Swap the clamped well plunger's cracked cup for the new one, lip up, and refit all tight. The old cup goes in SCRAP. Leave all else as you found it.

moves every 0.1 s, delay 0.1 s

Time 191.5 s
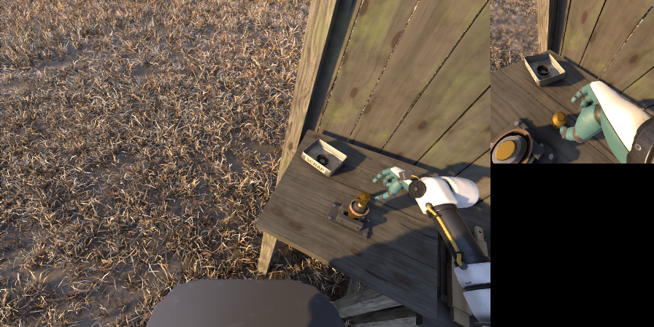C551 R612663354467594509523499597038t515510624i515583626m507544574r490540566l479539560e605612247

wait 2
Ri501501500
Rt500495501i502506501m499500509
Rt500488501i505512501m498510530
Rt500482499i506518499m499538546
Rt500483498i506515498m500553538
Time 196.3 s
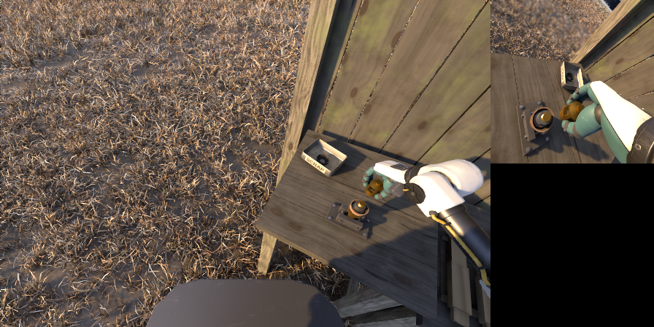C551 R597646342501600501470499595031t515523624i524568625m506569626r490542556l478541551e612603240

R482507482499484500500
R490519492500488501500
R496516498
R498506500500498500500
hold
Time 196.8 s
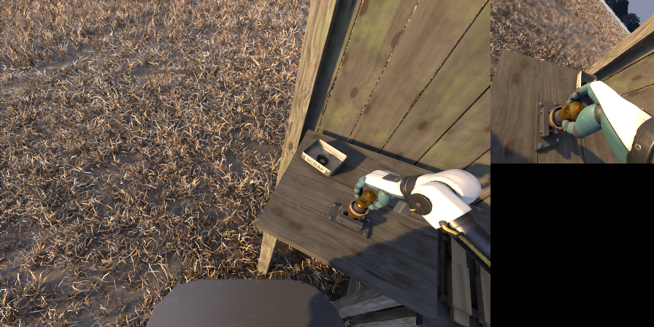C551 R591650336500600501451499587031t515523624i524568625m506569626r490542556l478541551e617596236

hold
R499500501
R499502502
R499503502
R499502501
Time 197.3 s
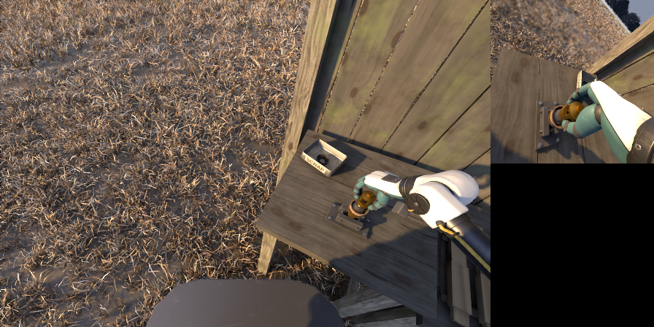C551 R591651336500600501451500587031t515523624i524568625m506569626r490542556l478541551e616599236

R499501500
R499501500
hold
R499500500t499515496m501491497r500501500
hold
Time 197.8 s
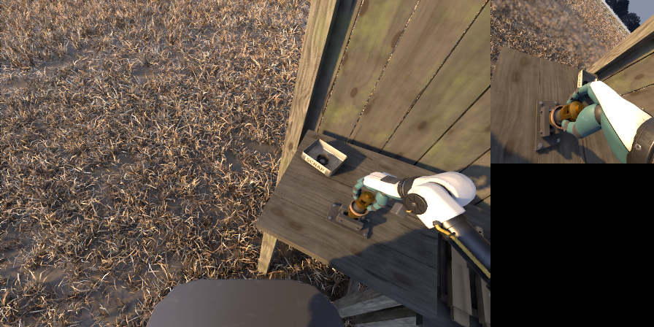C551 R591652336500600501451500587031t516523624i524568625m506569626r490542556l478541551e614601236

hold
R500499500500508500500
R500499500500517500500
R499499500500531500500
R499500500500541500500
R500499500500549500500
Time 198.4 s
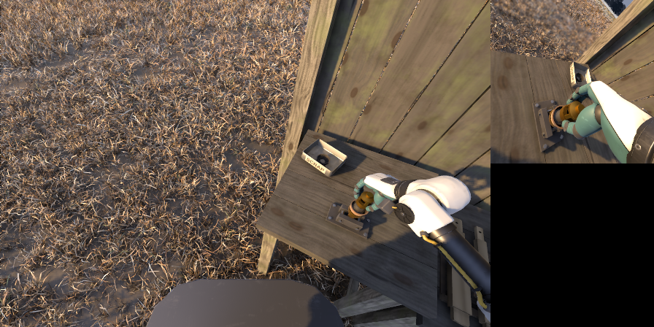C551 R591652336500600501479499598031t515523624i524568625m507569626r490543556l478541551e611605234

R500499500500552500500
R500499500500555500500
R500498499499558499500
R500498499499559499500
R499498499499560499500
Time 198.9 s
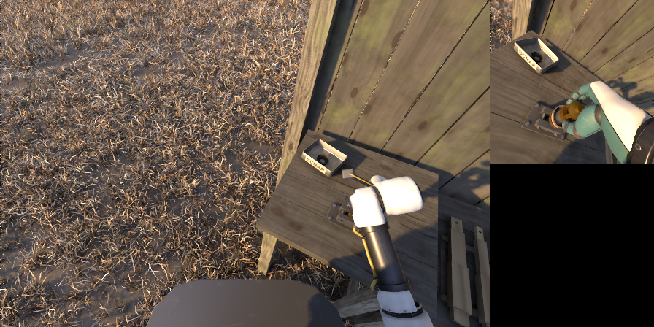C551 R592652336499600501565500576031t515523624i524569625m507569626r490543556l478541551e577631240

R499498499499559499500
R499498499499560500500
R499497498500549500500t502514497i498492498m499490497
R499495498500527499500
R499494498499509499500
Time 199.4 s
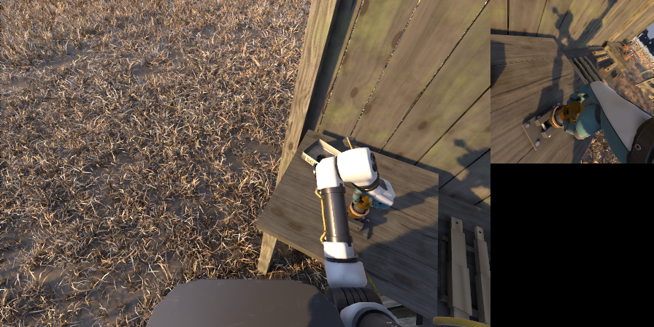C551 R591652336500600501600500493031t515523624i524569625m507569626r490543556l478541551e553634262

hold
hold
R499496499500496500500t500511498i499493498m500491497
R499499499500490500500t500504499i500497499m500497499
R500499499501472500500t500499500i500501500m500501500
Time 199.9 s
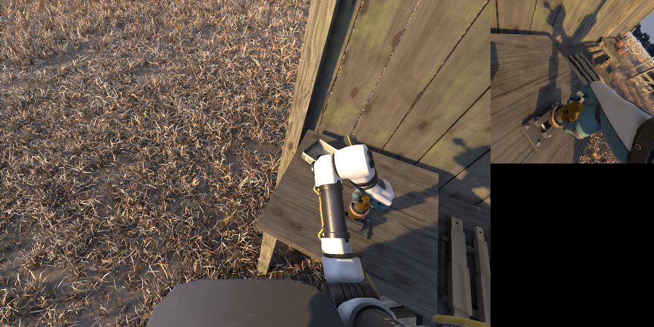C551 R591652335500600500600500492031t517524624i524570626m506570626r490543556l478541551e552633264

R500499500501452500500t499496500i500502500m500503500
R500499500500441500500t499495500i500504500m500504500
R501498500500438499500t498493500i500506500m500507499r500499504l501498502
R501498500500439499500t499496500i500504500l500498505
R500498500501439500500m500502499r500497504l500499504
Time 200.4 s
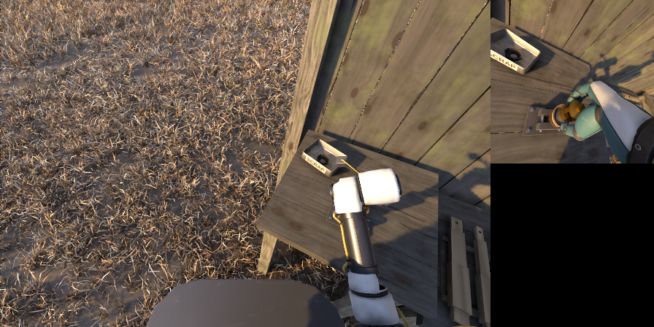C551 R592652336500600500573500568044t516517624i524576626m506577626r490542558l479540552e564635248

R499498500500442500500m500499500r500499505l500501504
R498498500500442500500r500499505l501500504
R497497500500446501500m500499500r500501503l501499503
R497497500500451501500r500500502l500499502
R498497501500454501500
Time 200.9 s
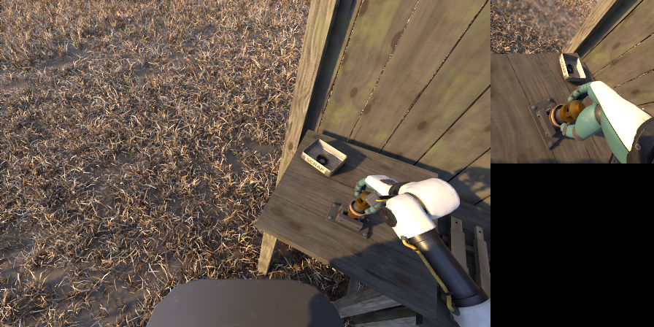C550 R591653336501600499487501599046t516516624i524577626m506577625r490540565l479539559e603613233

R499498501500455501500l500500501
R500498502501455501500
R500498501501455501500
R499497501500453500500
R498497501500451500500
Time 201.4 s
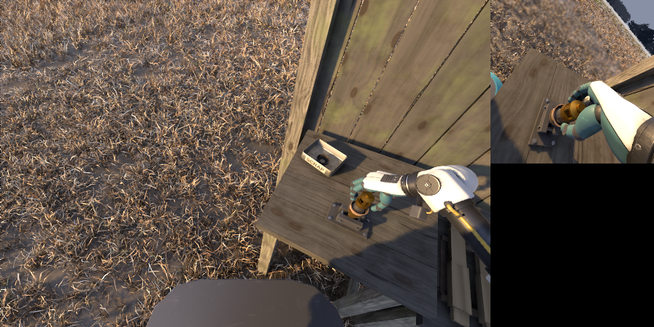C551 R591653336501600500422500562046t516516624i524577626m506577625r490540566l478539560e614601242

R498497501500447500500
R498498500500445500500
R498498500499458500500
R499498500499479500500
hold
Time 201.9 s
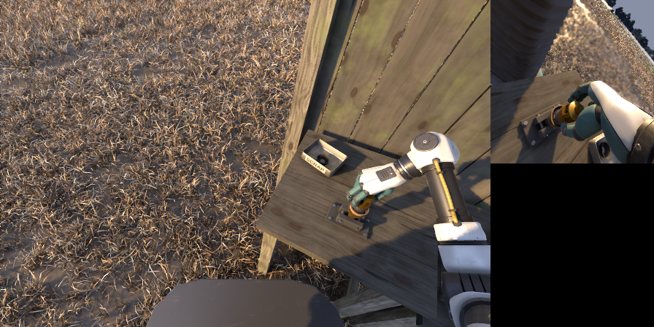C551 R591652336500600501401500487046t516516624i524577626m506577625r490540566l478539560e600612264

hold
hold
hold
Rt499502500i500497500m500498500
R499499499500501500500t499505500i500494500m500495500
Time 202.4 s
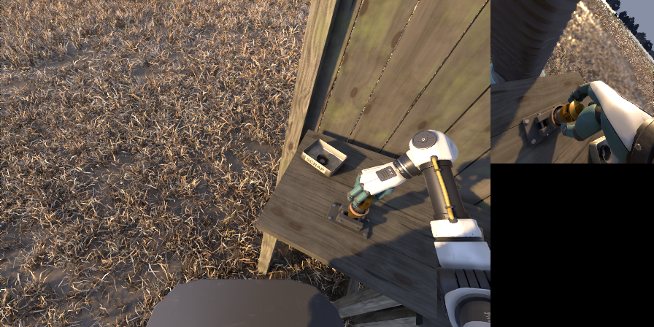C551 R591652336500600500401500486046t516516624i524577626m506577625r490540566l478539560e598612266

R499499499500502500500i500494500m500495500
R499499498500502500500t500504500i500494500m500495500
R499498499500502500500t501500500i500494500m500495500
R499498499500506500500t500499500i500494500m500495500
R500499499500524499500t500501500i499498499m500499500
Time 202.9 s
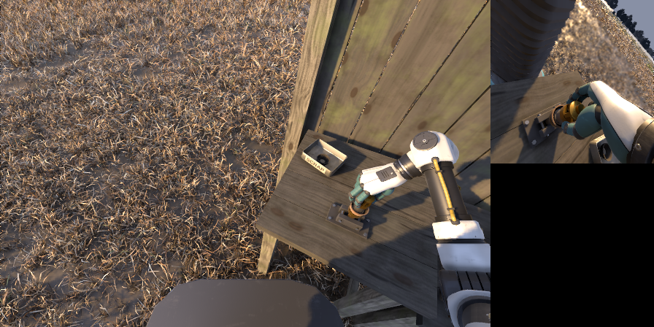C551 R591652336500600500401500489035t515520624i524569626m506570626r490540566l478539560e599612265

R500499499500543499500t501509498i499495498m500497498r500500499l501500499
R501499499501552500500t501517496i498491497m500493497r500500497l501500497
R501498499501552500500t502521495i498488497m499490496
R500498500501549500500t502519496m499489497r500500497l501500497
R500498500501546500500t502517496i498487497m499488496r500500497
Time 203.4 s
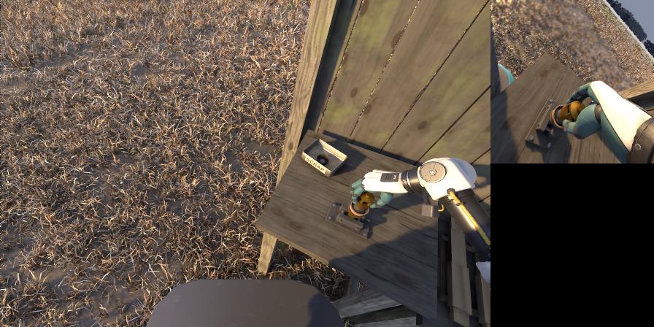C551 R591653336501600500418501558030t515524624i524569626m506570625r490540563l479539557e612604247

R499498500501545500500r500500497l501500498
R499498500501545500500r500500497l500500498
R499498500501546500500l500500498
R500498500500548500500m500489496r500501497l500501498
R500498500500550499500
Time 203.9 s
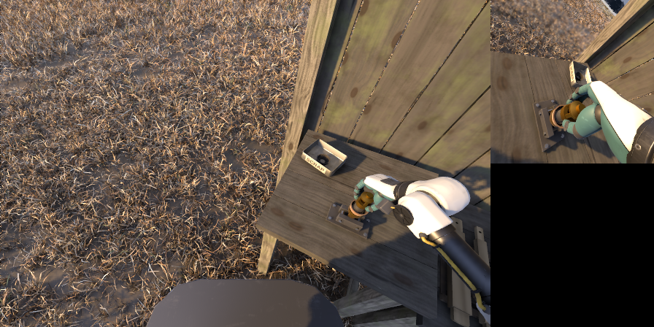C551 R591653336500600500481500598030t515524624i524568626m506570625r490540559l479539553e611605233

R500498500500552499500
R500498500500554499500t500517495r499501499l500501499
R500498499500556499500
R500498499499558499500
R500498499499560499500r500501499l500501499
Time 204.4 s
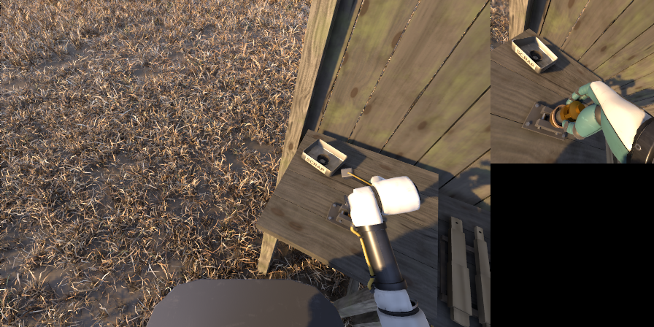C551 R591653336499600501567500574030t516524624i525568626m506569625r490541557l478541552e576632240

R500498498499560499500
R500498498499561499500
R499498498499546499500
R499497498499524499500
hold
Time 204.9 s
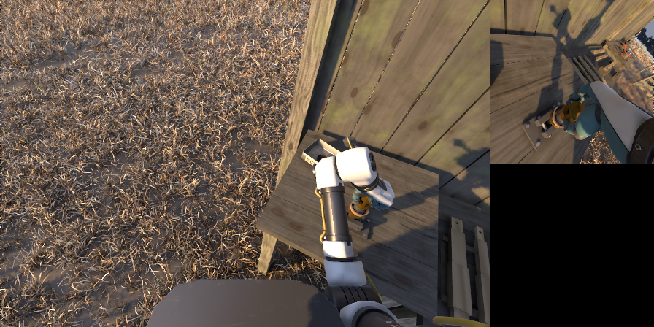C551 R591653336500600500600500492030t515524624i525568626m506569625r490542556l478542551e553634262

R499498498500500500500
hold
hold
R499498498500497500500t500512498i498491498m500493498r500501500
R499498498500490500500t500504499i499497499m500498499
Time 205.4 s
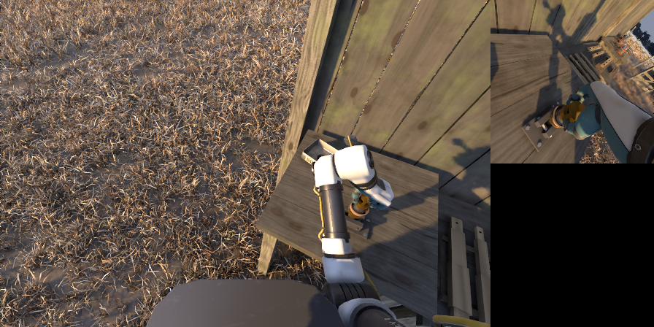C551 R591653336500600501599500490030t515524624i525568626m506570625r490542556l478542551e552633264

R500498498500471500500t500499500i500501500m500501500r500499500
R500498498499452500500t499496500i500503500m500503500r500499500
R500498498500440500500t499494500i500505500m500505500
R501498499500438499500t499493500i499508499m500506500r500498503l500499501
R501498500501438499500t500497500i499506499m500503500r500499506l501498505
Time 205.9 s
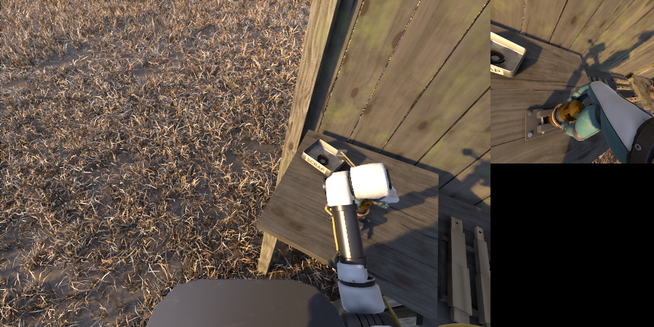C551 R592653336500600500586500551041t515519624i525574626m506575625r490541556l478542551e560635252

R500498501501439500500i500502500l500498504
R499498501500441500500i500499500r500500503l500499506
R498498500500442500500r500500502l500499504
R497498500500446500500t500500501r500500502l501499503
R497497500500449501500r500500502l501500501
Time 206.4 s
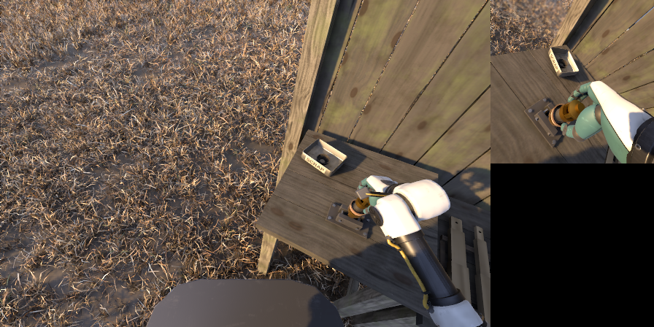C550 R592653336501600500505500600045t515517624i524577625m506577625r490540563l478539558e596620234

R497497501500452501500r500500502l501500501
R499498501501455501500r500500502l500500501
R499498501501456501500
R500498501500455500500
R499497501500453500500
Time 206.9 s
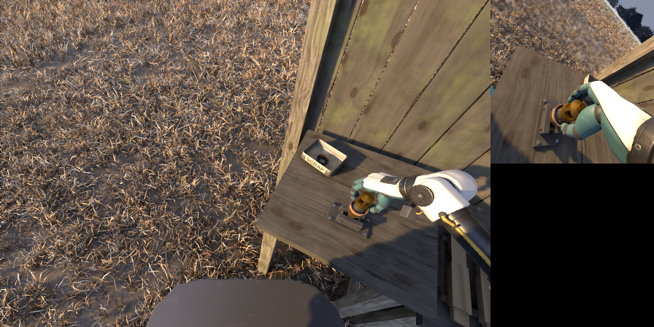C551 R591653336501600500433501574045t515517625i524577625m506577625r490540566l479539560e614601239

R498497501500450501500
R498497500500447501500
R498498500500444500500
R498498500500458500500
R498498500499479500500
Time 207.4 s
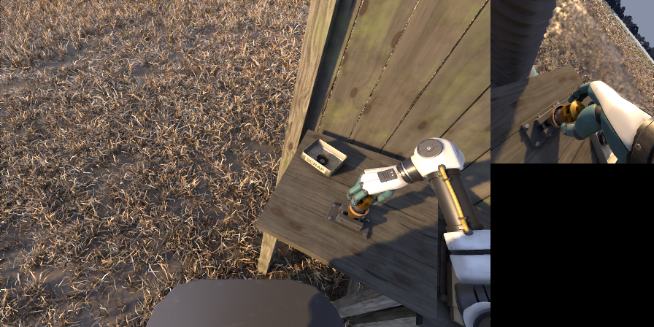C551 R591653336500600501400500495045t515517625i524577625m506577625r490540566l479539560e603611260

hold
hold
hold
R500498499
Rt500503500i500498500m500497500
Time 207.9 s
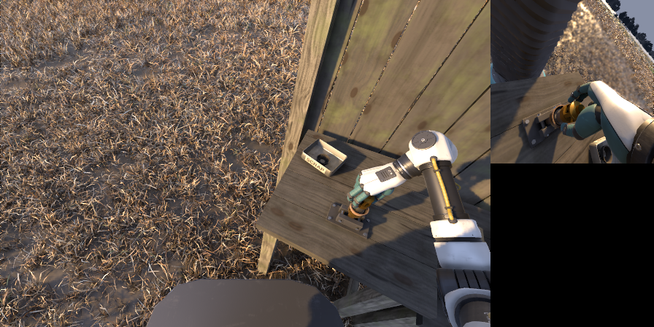C551 R591653336500600500401500485045t515517625i524577625m506577625r490540566l479539560e598612266

Rt500505500i500495500m500495500
R499499500500501500500t500506500i500495500m500495500
R500499499500502500500t500505500i500495500m500495500
R500498499500503500500t499500500i500495500m500495500
Ri500495500m500498500
R499498499500503499500t500507499i499498500m500497499
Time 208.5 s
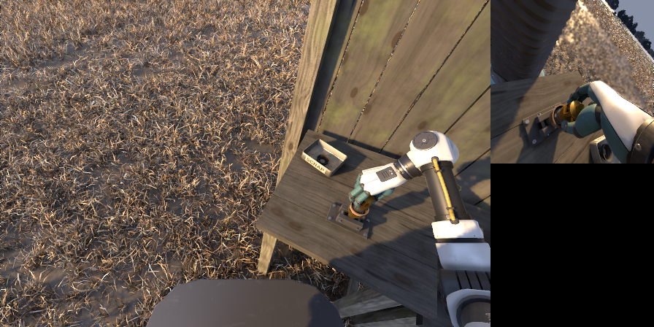C551 R591653336500600500401500488034t515521625i524571625m506570626r490540566l479539560e599612266

R500499499500517499500t501515497i499495499m500494498r500500498l501501498
R500499499501538500500t502521495i499492498m500491497r500500497l501500497
R500499499501551500500t502517496r500500497l501500497
R500498499501552500500t501517495i499491497m500490496r500500497l501500497
R500499500500550500500t502519495i498490497m500489496r500500497
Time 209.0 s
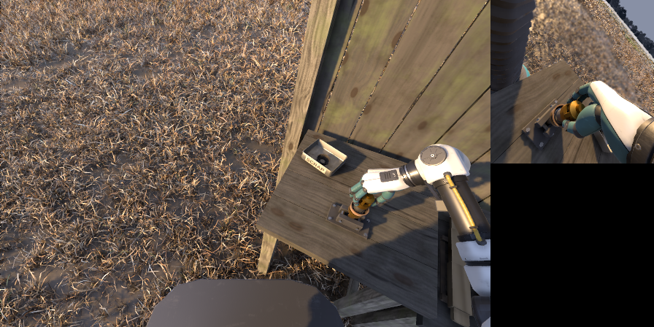C551 R592653336501600500404501530031t515524624i524570626m506570626r490540563l479539557e608607253

R499499500500547500500t502519495i498489497m500488496r500500497l500500498
R499498500501545500500r500500497l500500498
R499498500501544500500l500500498
R499498500501545500500
R499498500501547500500t502517495r499501498l500501498
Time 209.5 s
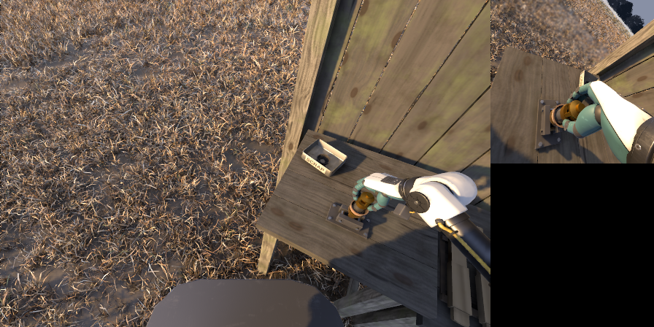C551 R591653336500600500455500589031t515525624i524570625m507570625r491540559l479539553e614601236

R499498501501550499500t501513497i499492498m499491497
R500498501500553499500
R500498500500556499500r500502499l500501499
R500498500500557499500t501515496
R500498500500559499500t500514497l500501499
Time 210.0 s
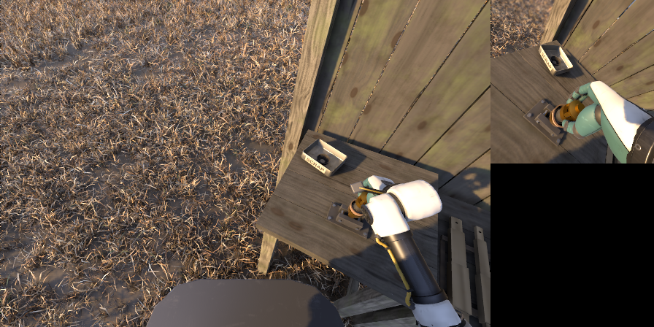C551 R591653336499600501538500592031t516524624i525570625m506570625r490541557l478541551e586627236

R500498500499559499500t500516496i498492498m500491497r500501499
R500498500499561499500t501518495i498491498m500490497
R501498499499561499500t500514497i499493499m500492498
R500498499500550499500
R500497499500528499500
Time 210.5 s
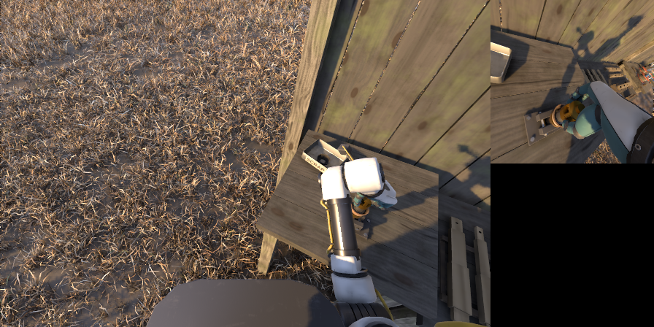C551 R592653336499600500599501515031t515523624i524569625m506569625r490543555l478542551e556635258

hold
hold
R500498498500497500500t502512498i499495499m500494498
R500498499500491500500t500505499i499498499m500498499
R500498499500472500500t500499500i500501500m500501500
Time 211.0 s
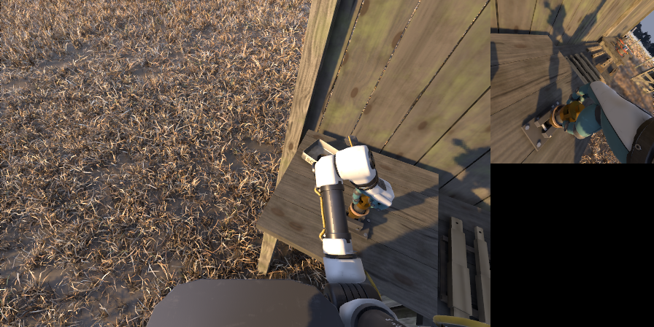C551 R592653336500600500600500491031t515523625i524569625m506569626r490543555l478542551e553633264

R500498499500453500500t499497500i500503500m500503500
R500498498500442499500t499496500i500505500m500505500
R500498498501439499500t499495500i500507500m500507500r500499502l500499501
R499498499501439500500t500497500i500505500m500505500r500498506l501498505
R498498500500441500500t500499500m500502500r500499504l500499504
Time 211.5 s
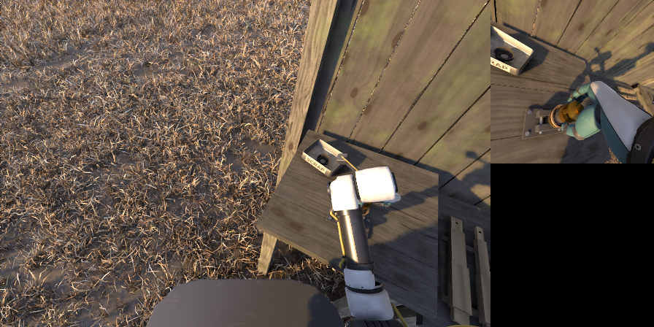C551 R593653336501600500579500561042t514517625i524574625m506575626r490542556l478541551e566635247

R497498501500442500500r500499507l501499506
R496498500500443501500
R496498500500446501500r500499504l501499504
R497498500500450501500r500500502
R498498501500454501500l500500501
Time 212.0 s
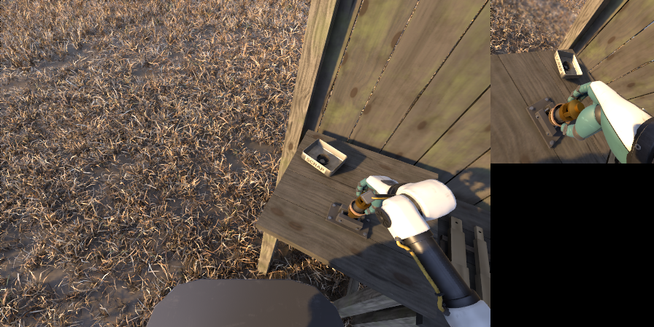C550 R592653336501600499495501600046t514516625i524577625m506577626r490540565l479539559e604613233

R499498501500456501500
R499498501500457501500
R499498501500457501500
R498498501500454501500
R498498500500451501500
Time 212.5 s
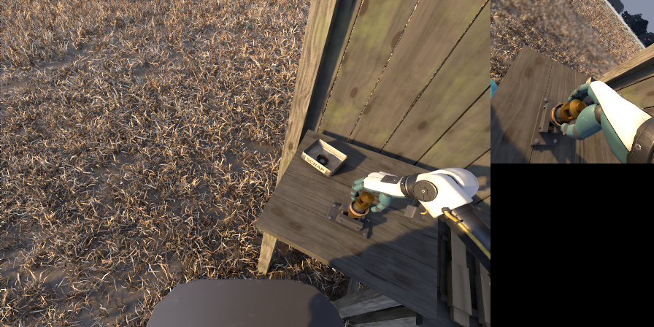C551 R592653336501600500428501569046t514516625i524577625m506577626r490540566l479539560e614601241

R497498500500447500500
R498498500500445500500
R497498501500455500500
R498498500499476500500
hold
